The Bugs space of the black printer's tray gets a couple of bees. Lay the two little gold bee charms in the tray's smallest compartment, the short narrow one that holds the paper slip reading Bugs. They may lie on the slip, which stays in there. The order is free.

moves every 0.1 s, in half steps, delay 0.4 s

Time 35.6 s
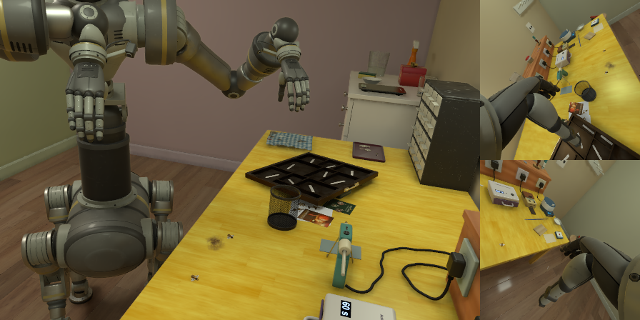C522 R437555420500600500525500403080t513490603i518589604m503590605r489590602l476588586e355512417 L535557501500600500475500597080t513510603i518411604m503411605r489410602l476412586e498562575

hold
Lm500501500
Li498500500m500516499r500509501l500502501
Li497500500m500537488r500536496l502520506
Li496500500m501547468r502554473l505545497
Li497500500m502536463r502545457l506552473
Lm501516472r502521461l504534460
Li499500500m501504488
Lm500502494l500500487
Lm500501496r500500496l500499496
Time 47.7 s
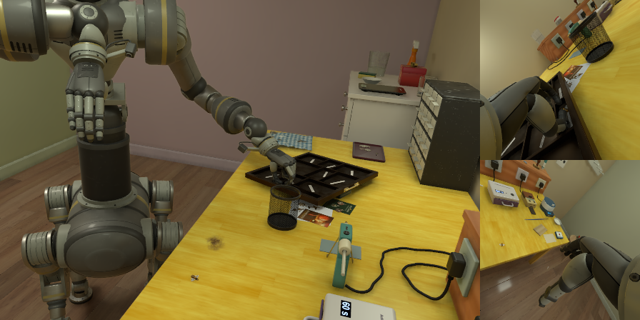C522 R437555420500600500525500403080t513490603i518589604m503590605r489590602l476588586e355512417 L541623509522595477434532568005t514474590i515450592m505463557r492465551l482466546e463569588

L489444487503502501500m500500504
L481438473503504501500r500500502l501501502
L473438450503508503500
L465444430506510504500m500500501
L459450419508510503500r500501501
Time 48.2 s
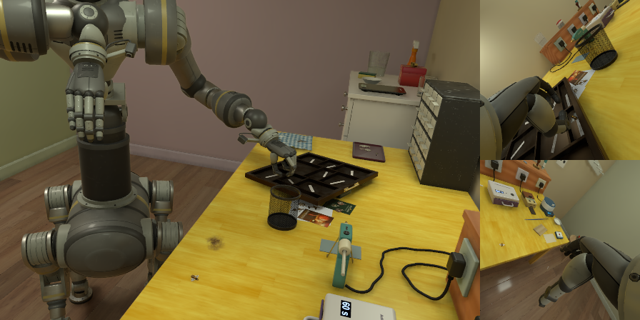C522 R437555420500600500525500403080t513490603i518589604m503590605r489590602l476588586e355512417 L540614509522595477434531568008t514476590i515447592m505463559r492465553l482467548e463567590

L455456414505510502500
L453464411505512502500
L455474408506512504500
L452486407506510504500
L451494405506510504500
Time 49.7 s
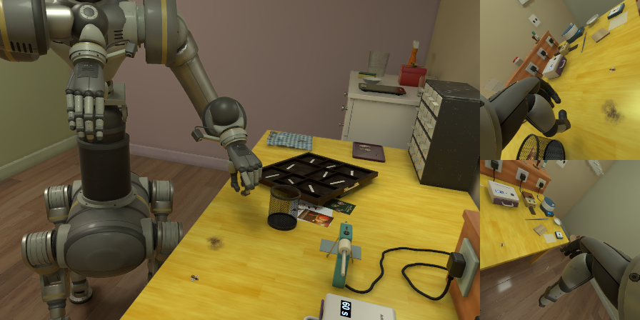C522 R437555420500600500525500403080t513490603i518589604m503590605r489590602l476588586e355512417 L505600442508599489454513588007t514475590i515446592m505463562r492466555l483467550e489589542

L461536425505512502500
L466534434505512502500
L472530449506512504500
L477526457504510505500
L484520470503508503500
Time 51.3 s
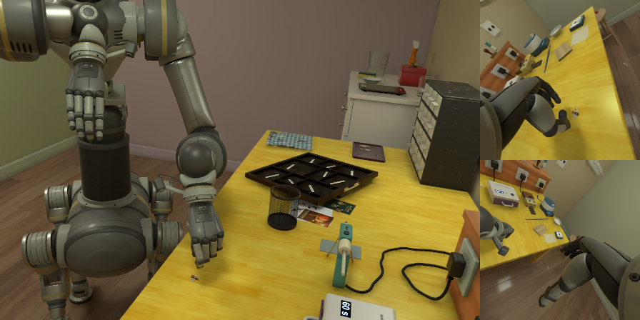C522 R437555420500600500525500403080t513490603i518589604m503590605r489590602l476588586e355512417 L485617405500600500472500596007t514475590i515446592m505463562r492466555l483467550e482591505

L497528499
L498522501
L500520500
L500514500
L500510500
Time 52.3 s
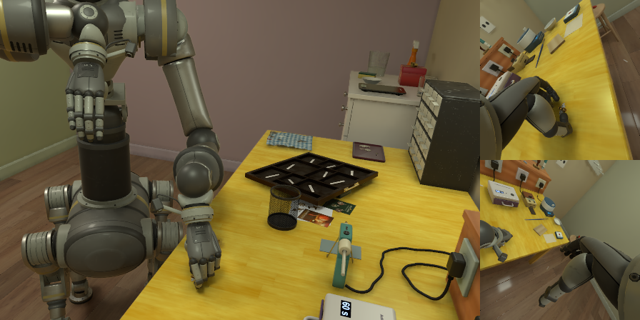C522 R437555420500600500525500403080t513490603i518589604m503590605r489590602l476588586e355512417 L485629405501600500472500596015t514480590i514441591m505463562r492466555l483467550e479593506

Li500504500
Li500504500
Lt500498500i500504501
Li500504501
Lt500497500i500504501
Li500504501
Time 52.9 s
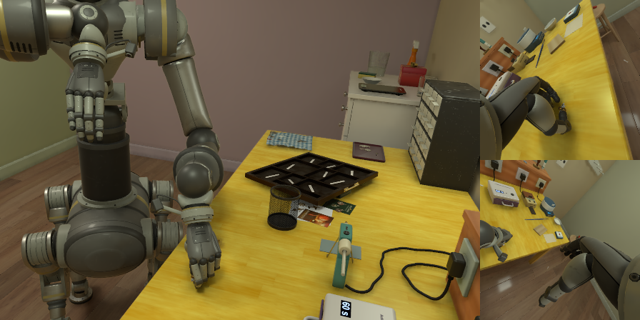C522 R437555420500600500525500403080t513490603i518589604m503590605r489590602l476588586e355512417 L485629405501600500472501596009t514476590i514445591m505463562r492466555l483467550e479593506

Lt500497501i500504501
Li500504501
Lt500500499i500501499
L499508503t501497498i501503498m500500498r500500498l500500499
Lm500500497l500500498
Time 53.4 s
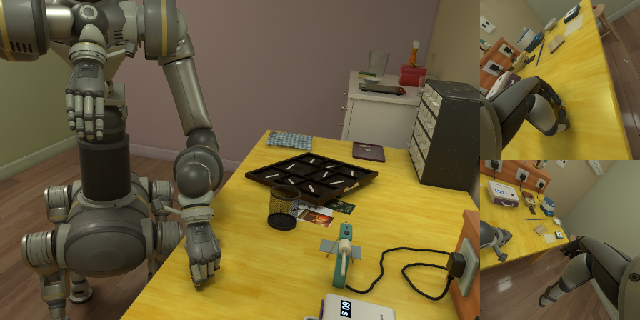C522 R437555420500600500525500403080t513490603i518589604m503590605r489590602l476588586e355512417 L485629405501600500472500596004t514473590i515450591m505463562r492466555l483467550e479593506

Lt501496499i501504499r500500497
Lm500500497l500500498
hold
Lm500500497r500500498l500500498
hold
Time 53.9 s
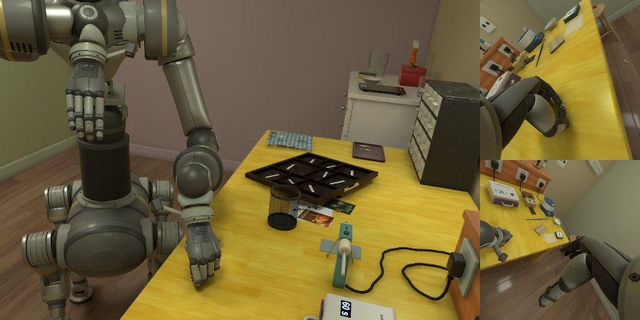C522 R437555420500600500525500403080t513490603i518589604m503590605r489590602l476588586e355512417 L485629405501600500472500596003t514473590i516451591m505463560r492466554l482467549e479593506

hold
L499500503t501497499m500500498r499499498l500499499
L499494503i500503499
L500488500m500499500
L502480499m500500501r500499500
L502474499t501498499
L500468500
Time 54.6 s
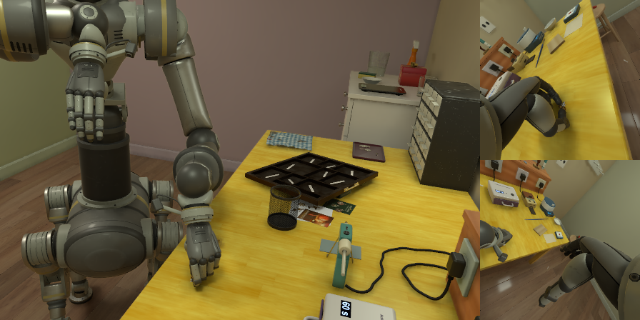C522 R437555420500600500525500403080t513490603i518589604m503590605r489590602l476588586e355512417 L484629405501600500472500596003t514473590i516451591m505463556r492466550l482467546e479593506

L501454502m500500501r500500501l500500501
L504442509501496502500
L512436525501494502500i500502499
L523436543500492500500
L533448565502490499500
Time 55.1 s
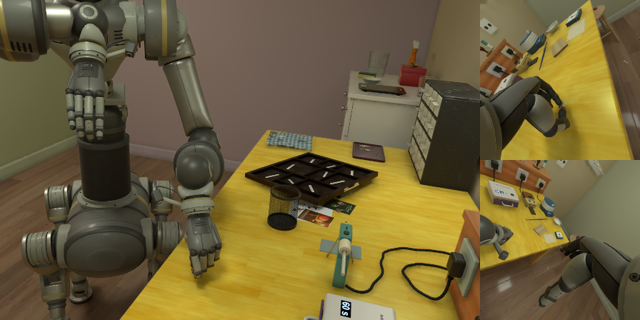C522 R437555420500600500525500403080t513490603i518589604m503590605r489590602l476588586e355512417 L485623405501600500472500596003t514473590i515451591m505463556r492465550l482466545e480592505

L539462581503490501500
L545472590503490501500
L545476592503490501500
L545476592503490501500
L545476590501490502500
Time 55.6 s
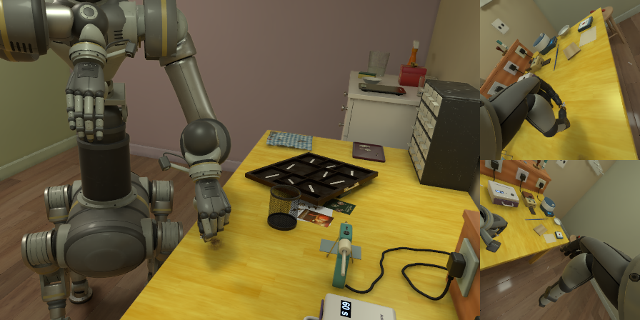C522 R437555420500600500525500403080t513490603i518589604m503590605r489590602l476588586e355512417 L489607414500600500466500594004t514473590i515451591m505463556r492465550l482466546e485591509

L545478590501490502500
L545478590502490499500
L545480590502490499500
L545484592503490501500
L546490594503490501500
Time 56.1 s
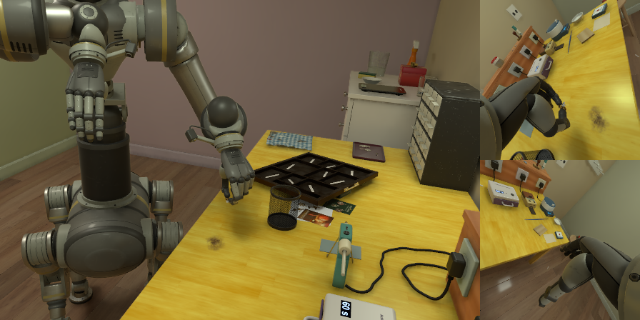C522 R437555420500600500525500403080t513490603i518589604m503590605r489590602l476588586e355512417 L501599439499600502457498590004t514473590i515451591m505463556r492465550l482466546e491589531

L545494592503490501500
L545502592503490501500
L545510592502490499500
L545520592502488499500
L544532588503488501500
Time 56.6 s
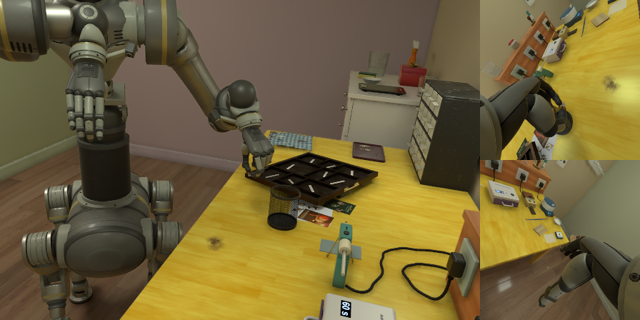C522 R437555420500600500525500403080t513490603i518589604m503590605r489590602l476588586e355512417 L513595464498600503449497586004t514473590i515451591m505463556r492465551l482466546e490584553

L541542585503490501500
L539548581502490499500
L536546572500490500500
L532542563501490502500
L527534554503490501500
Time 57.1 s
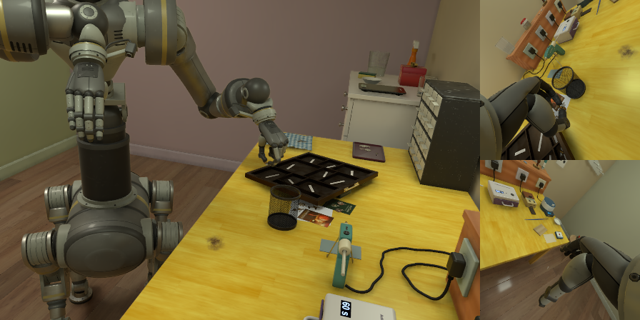C522 R437555420500600500525500403080t513490603i518589604m503590605r489590602l476588586e355512417 L526598489497600504441495580004t514473590i515451591m505463556r492465550l482466546e479579572

L521528544502490499500
L516520530502492499500
L510514520e489504500
L506508511500498500500
hold
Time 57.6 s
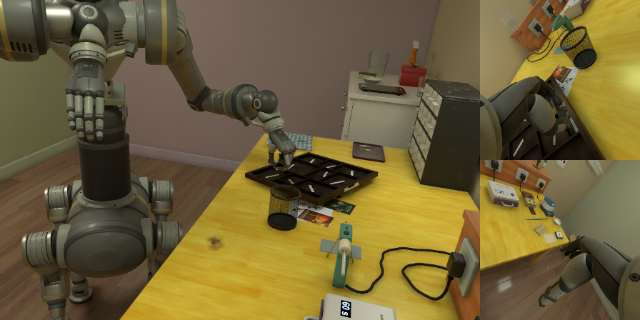C522 R437555420500600500525500403080t513490603i518589604m503590605r489590602l476588586e355512417 L535610508495600504433494574004t514473590i515451591m505463556r492465551l482466546e469576580

hold
hold
L499508498
L499516498
L500522500
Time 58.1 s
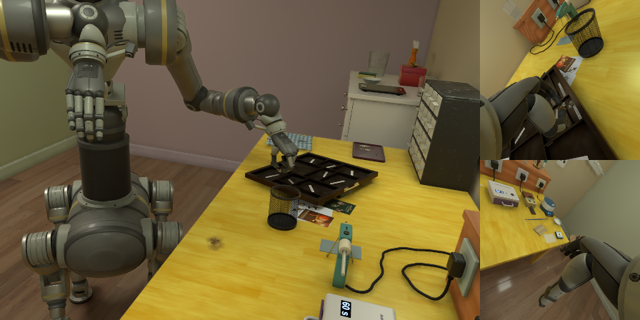C522 R437555420500600500525500403080t513490603i518589604m503590605r489590602l476588586e355512417 L537613513496600505430494572004t514473590i515451591m505463556r492465551l482466546e467576580

L499526498
L499526498
L499524498
L500520500
L502516499
L502514499
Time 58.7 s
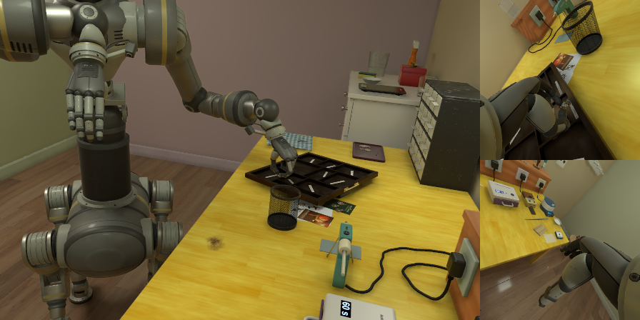C522 R437555420500600500525500403080t513490603i518589604m503590605r489590602l476588586e355512417 L537617513496600505430494572004t514473590i515451591m505463556r492465551l482466546e466577579

L500510500
hold
hold
hold
Lt500499500i500501500
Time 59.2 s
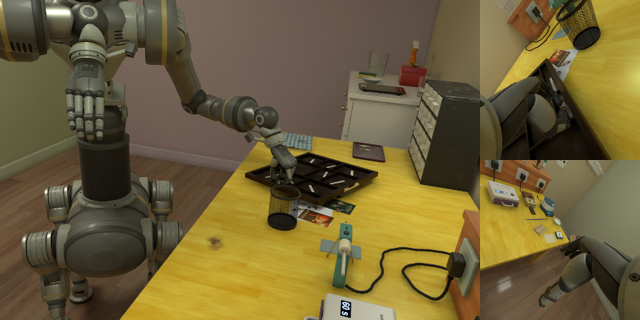C522 R437555420500600500525500403080t513490603i518589604m503590605r489590602l476588586e355512417 L537623512496600505430494572004t514473590i515451591m505463556r492465551l482466546e465579578

L498500501t500501500i500501500
Li500499500
L498500501
Lt500502500i500497500
Li499496500m500500503r500500502l500500501
Lt500501500m500500504
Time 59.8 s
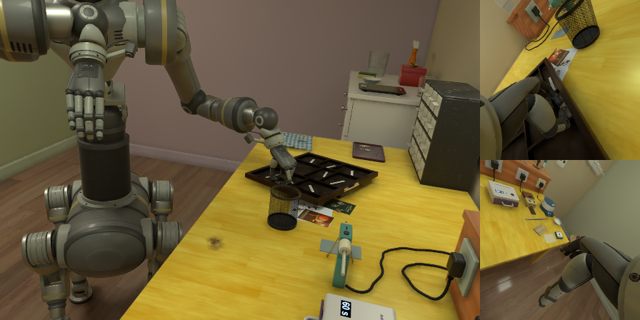C522 R437555420500600500525500403080t513490603i518589604m503590605r489590602l476588586e355512417 L537623513496600505430494572004t514474590i515451592m505463556r492465551l482466546e464579578

Lt500499500m500500504l500500501
Lt500499500i500499500m500500503r500500502l500500501
L501492502t500503500i500496500l500500501
L499482503t499507500i499493500r500500502l500500501
L498468501t499510500i499490500m500500501l500500501
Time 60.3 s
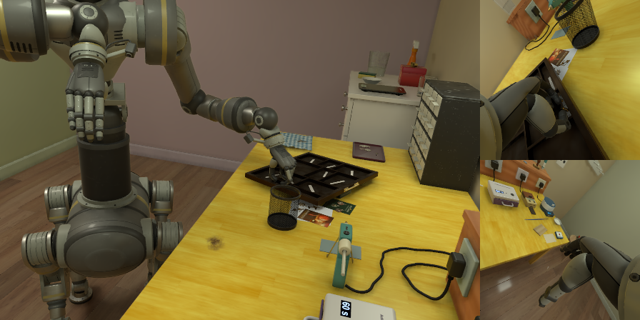C522 R437555420500600500525500403080t513490603i518589604m503590605r489590602l476588586e355512417 L537623513496600505430494572008t514476590i515447592m505463560r492465552l482466547e464579578

L499458503t498510501i498489500r500501502l501501502
L499444503t499511502i499489502l501501502
L499430503t499512506i499489506
L498422501t500512509i500489509
L498418501t500512511i500489511
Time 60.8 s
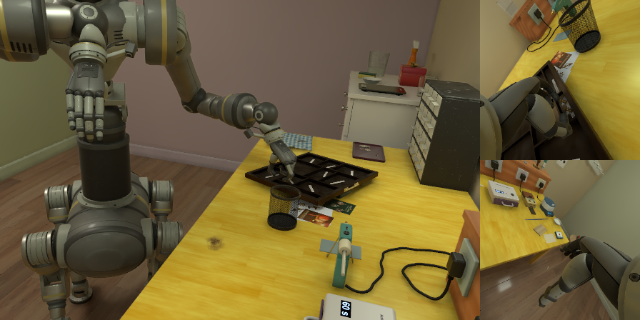C522 R437555420500600500525500403080t513490603i518589604m503590605r489590602l476588586e355512417 L537618513496600505430494572019t513483590i514438592m505463562r492465554l481466548e465578579

L498424501t503512508i500490507e526484505
L500436500t502511503i500493503
L500452500t500507500i501494499
L500466500t498504499i500496499
L500480500
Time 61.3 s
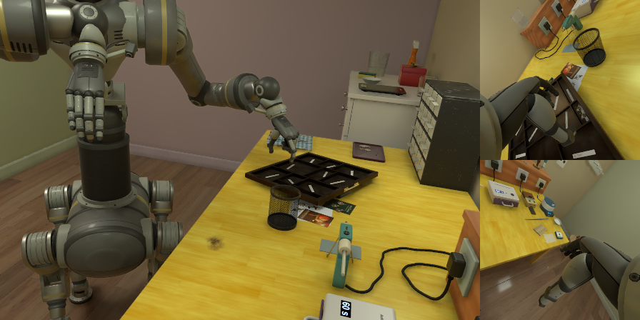C522 R437555420500600500525500403080t513490603i518589604m503590605r489590602l476588586e355512417 L536598513496600505430494572047t513501602i512419603m505463562r492466556l482467550e470572583

hold
hold
hold
hold
hold
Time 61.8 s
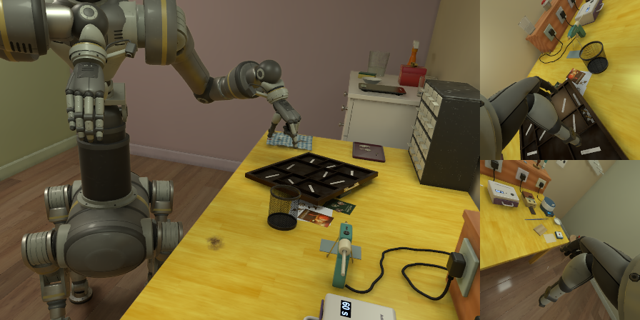C522 R437555420500600500525500403080t513490603i518589604m503590605r489590602l476588586e355512417 L536588513496600505430494572060t512510603i513411604m505463562r492466556l482467550e475569584

hold
hold
hold
hold
hold
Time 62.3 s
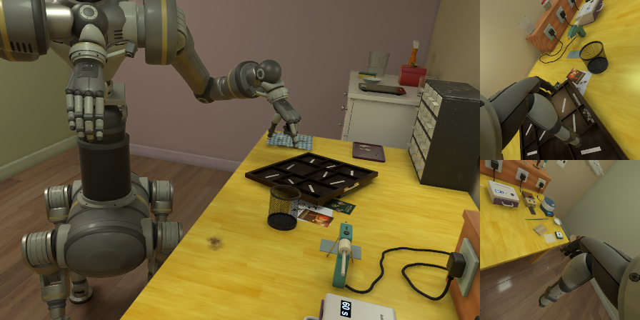C522 R437555420500600500525500403080t513490603i518589604m503590605r489590602l476588586e355512417 L536588513496600505430494572060t512510603i512411604m505463562r492466556l482467550e475569584

hold
hold
hold
hold
hold
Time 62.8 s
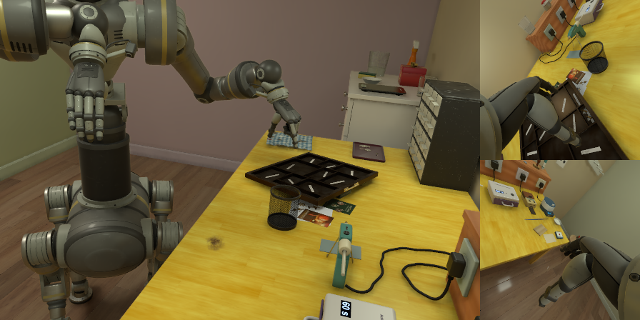C522 R437555420500600500525500403080t513490603i518589604m503590605r489590602l476588586e355512417 L536588513496600505430494572060t512510603i512411604m505463562r492466556l482467550e475569584

done
